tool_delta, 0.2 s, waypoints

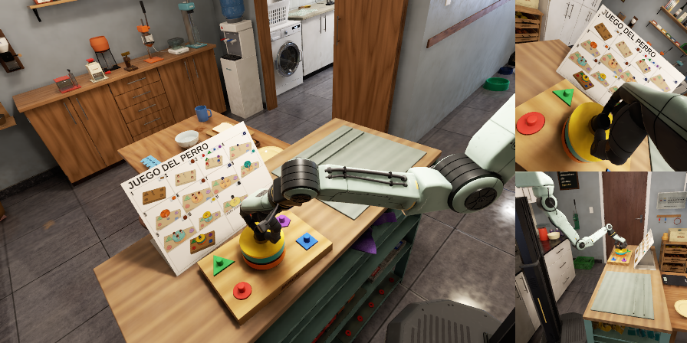R -67 582 505, -1 100 -1, -69 0 73, 14, tips 21 33 129, 23 78 130, 8 54 76, -14 51 67. Base. Camera 1590, -8 59 80, 99 13 0

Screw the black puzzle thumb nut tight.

R500500500500499524486t503507497i502492497m500500500r500500500
